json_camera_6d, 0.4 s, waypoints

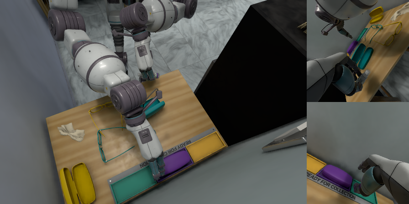R -5 194 600, 2 59 80, 38 74 -56, 62, tips 22 45 152, 30 128 154, 5 127 155. L -18 -137 780, 24 37 90, -20 -89 41, 15, tips 21 -40 153, 34 -77 154, 9 -74 155. Base. Camera 743, 6 -43 -90
{"right": {"position": [-0.005, 0.194, 0.600], "rotation": [0.925, -0.316, 0.210, 0.379, 0.740, -0.556], "gripper": 0.062, "thumb": [0.022, 0.045, 0.152], "index": [0.030, 0.128, 0.154], "middle": [0.005, 0.127, 0.155]}, "left": {"position": [-0.018, -0.137, 0.780], "rotation": [-0.949, 0.283, 0.139, -0.204, -0.887, 0.415], "gripper": 0.015, "thumb": [0.021, -0.040, 0.153], "index": [0.034, -0.077, 0.154], "middle": [0.009, -0.074, 0.155]}, "base": [0.000, 0.000, 0.000]}

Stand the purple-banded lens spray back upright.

{"right": {"position": [-0.004, 0.193, 0.599], "rotation": [0.925, -0.316, 0.211, 0.379, 0.739, -0.557], "gripper": 0.062, "thumb": [0.022, 0.045, 0.152], "index": [0.031, 0.128, 0.154], "middle": [0.005, 0.126, 0.155]}, "left": {"position": [0.006, -0.152, 0.760], "rotation": [-0.949, 0.121, -0.290, -0.240, -0.875, 0.420], "gripper": 0.001, "thumb": [0.024, -0.057, 0.148], "index": [0.032, -0.067, 0.152], "middle": [0.008, -0.065, 0.151]}, "base": [0.000, 0.000, 0.000]}
